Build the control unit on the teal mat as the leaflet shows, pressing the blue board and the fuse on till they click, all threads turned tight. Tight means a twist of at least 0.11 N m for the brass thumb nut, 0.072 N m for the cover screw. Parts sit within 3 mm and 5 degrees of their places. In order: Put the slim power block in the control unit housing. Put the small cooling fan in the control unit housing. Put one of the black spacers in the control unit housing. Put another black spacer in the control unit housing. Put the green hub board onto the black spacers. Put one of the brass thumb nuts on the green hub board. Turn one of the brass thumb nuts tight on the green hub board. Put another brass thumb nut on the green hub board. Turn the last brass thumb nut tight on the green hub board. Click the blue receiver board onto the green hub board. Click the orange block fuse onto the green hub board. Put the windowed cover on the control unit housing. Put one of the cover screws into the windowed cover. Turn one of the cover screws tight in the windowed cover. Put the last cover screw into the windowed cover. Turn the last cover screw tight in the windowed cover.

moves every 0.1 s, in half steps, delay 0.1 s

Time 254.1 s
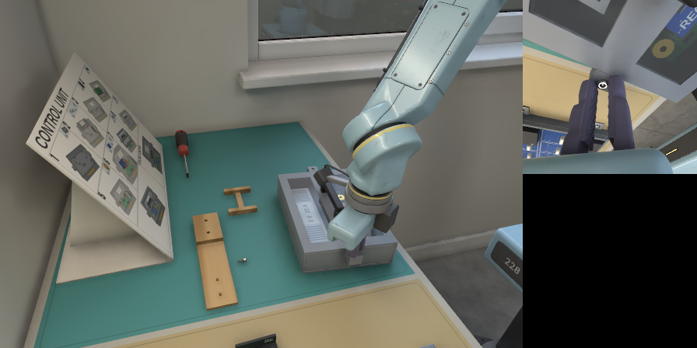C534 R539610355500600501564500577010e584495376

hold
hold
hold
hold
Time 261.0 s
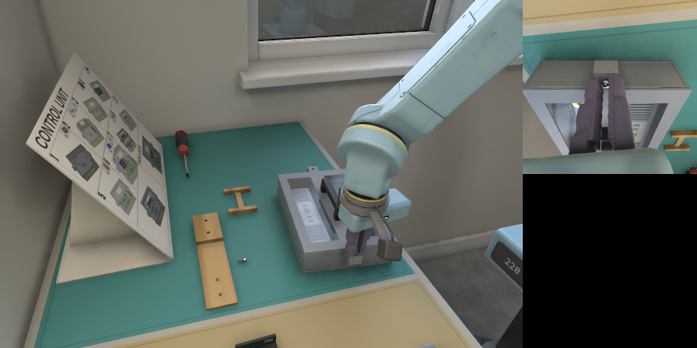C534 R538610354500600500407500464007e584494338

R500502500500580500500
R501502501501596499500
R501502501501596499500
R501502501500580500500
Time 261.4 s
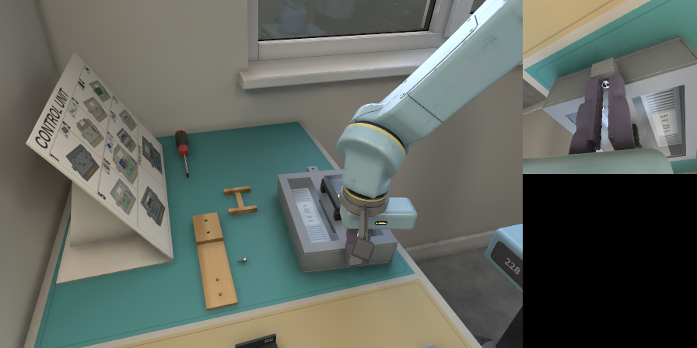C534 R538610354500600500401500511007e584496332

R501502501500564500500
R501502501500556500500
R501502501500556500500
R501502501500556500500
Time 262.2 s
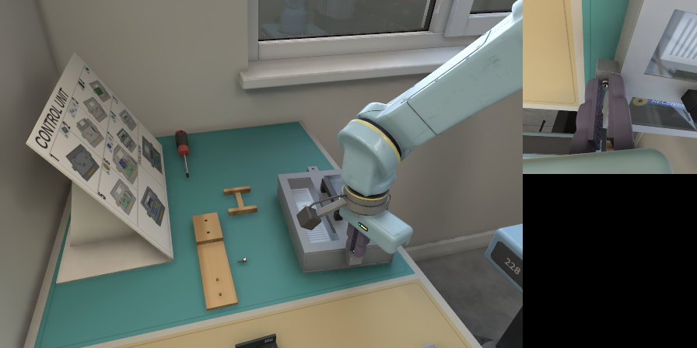C534 R538610355500600500450500587007e584501320

R500502500
hold
hold
R500502500500500500510
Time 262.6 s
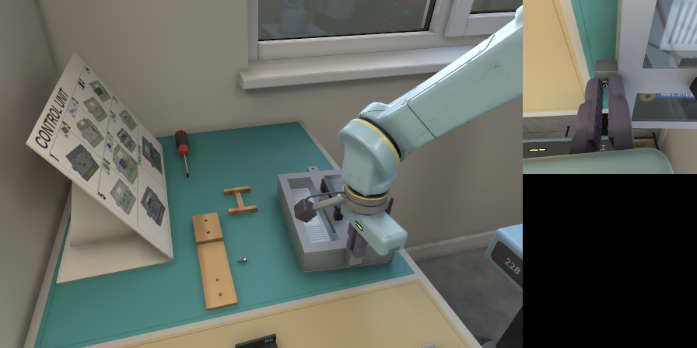C534 R538610355500600500463500593007e583502318

R500502500500500500509
hold
hold
hold
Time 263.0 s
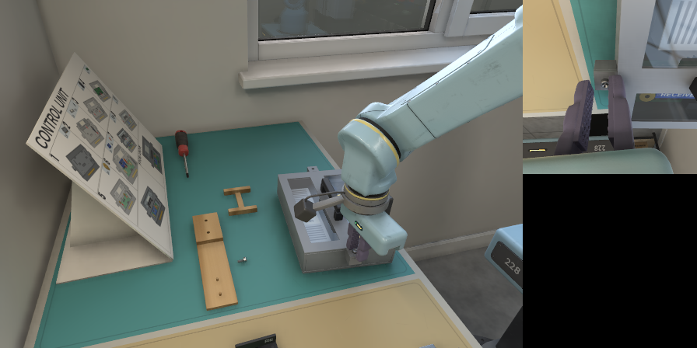C534 R538610355500600500463500593016e583502318

hold
R499502501
R499498504
R496480504
R492462503500502503500
R478466504499506504500
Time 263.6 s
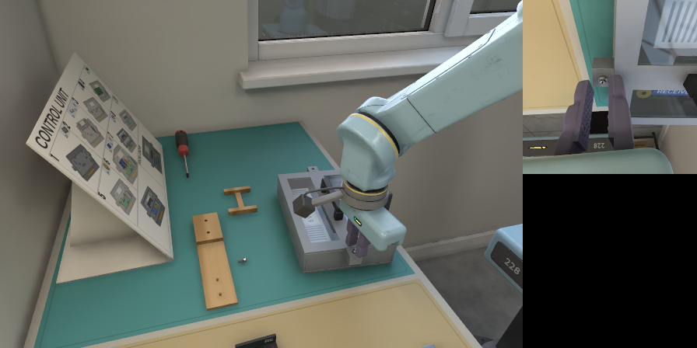C534 R538607356500600500463500593016e584502318

R456482507498508509500
R428502511495512514500
R413514514494516519500
R400522516494518522500
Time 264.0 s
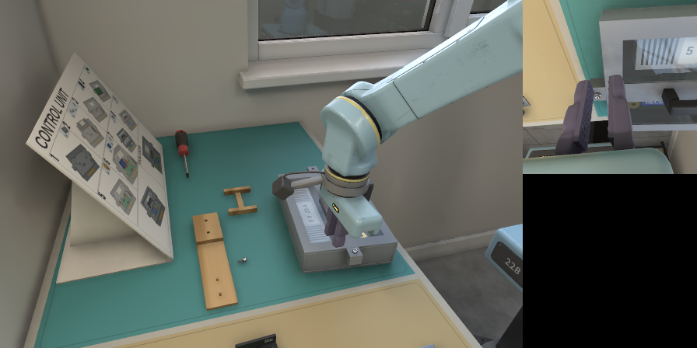C534 R526604357491600497471500596016e583502320

R392524516496520523503
R391524518496520523500
R398524516496520523503
R416526513497516521500
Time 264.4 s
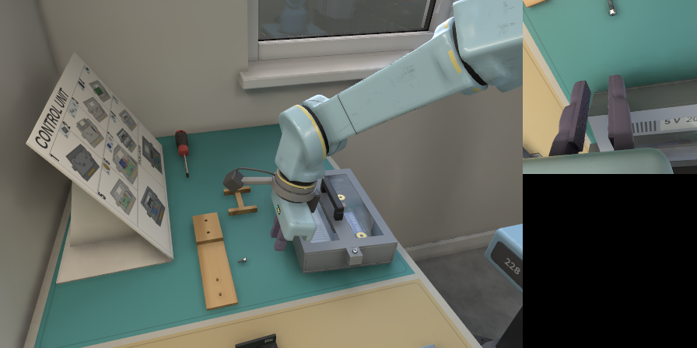C534 R503609361475597497485500599020e571512323

R437532511497512516500
R464536508499506510500
R486536504
R497524500
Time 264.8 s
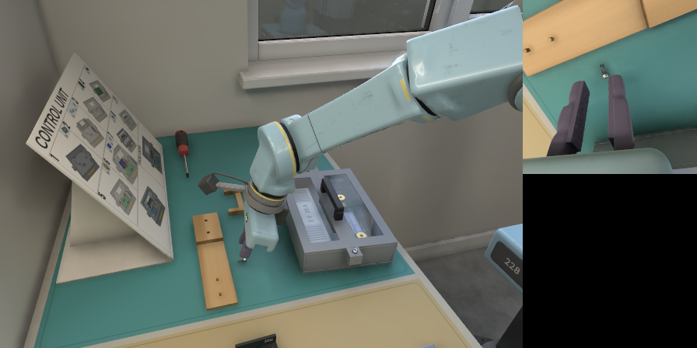C534 R492616363466594498493500600020e564521325

hold
hold
hold
hold
R499504499500496500500
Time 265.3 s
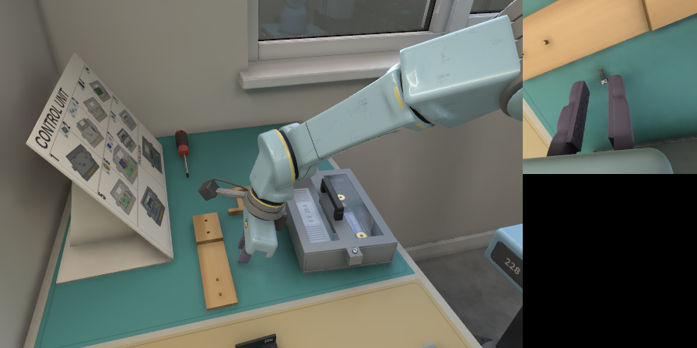C534 R492618363466594498492500600020e563523326

R499508499500490500500
R499510499500488500500
R499508499500488500500
R499508499500490500500
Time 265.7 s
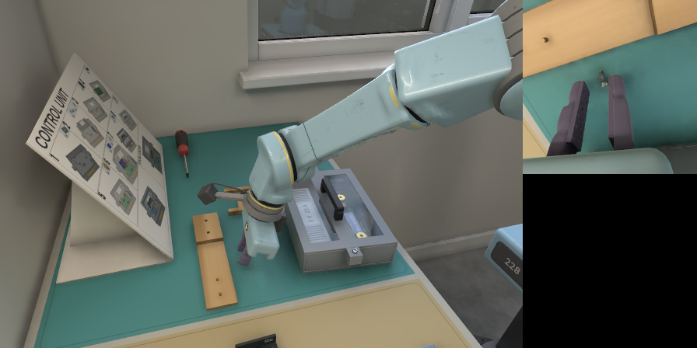C534 R491620363466594495486500599020e562523327

R500510500
R500510500499498499500
R500510500
R500510500
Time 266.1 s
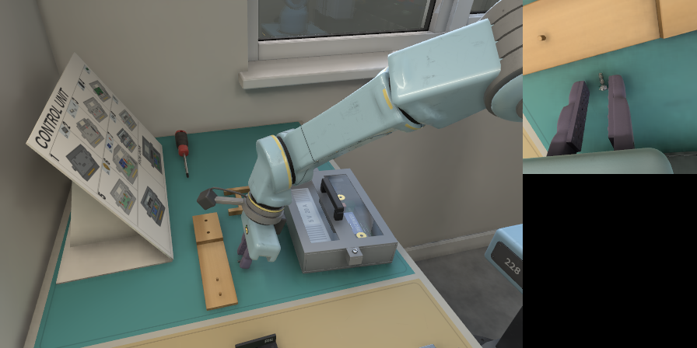C534 R491622363467594494482500598020e561524329

R500510500
R500510500
R500500500
hold
